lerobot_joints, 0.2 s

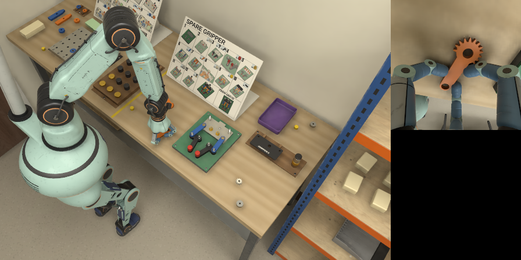R joints 36 35 134 36 7 33, 251 -208 -4, -1 0 -100, -25 -97 0, 27, tips 0 -22 133, 18 11 133, -18 12 133. Torso joints 286. Base. Camera -306 -857 1322, 43 35 -83, 64 -77 0
{"j1.pos": 36.4, "j2.pos": 35.1, "j3.pos": 133.5, "j4.pos": 35.7, "j5.pos": 7.3, "j6.pos": 32.9, "grip.pos": 19, "thumb_x.pos": 0.0, "thumb_y.pos": -22.3, "thumb_z.pos": 132.9, "index_x.pos": 18.0, "index_y.pos": 11.4, "index_z.pos": 132.6, "middle_x.pos": -18.1, "middle_y.pos": 11.8, "middle_z.pos": 132.8, "t1.pos": 286.5, "forward.pos": 0.0, "left.pos": 0.0, "turn_left.pos": 0.0}

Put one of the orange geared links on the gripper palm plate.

{"j1.pos": 36.4, "j2.pos": 35.2, "j3.pos": 133.5, "j4.pos": 35.8, "j5.pos": 7.2, "j6.pos": 32.8, "grip.pos": 16, "thumb_x.pos": 0.0, "thumb_y.pos": -20.0, "thumb_z.pos": 130.5, "index_x.pos": 16.7, "index_y.pos": 9.4, "index_z.pos": 129.2, "middle_x.pos": -17.1, "middle_y.pos": 8.8, "middle_z.pos": 129.8, "t1.pos": 286.4, "forward.pos": 0.0, "left.pos": 0.0, "turn_left.pos": 0.0}
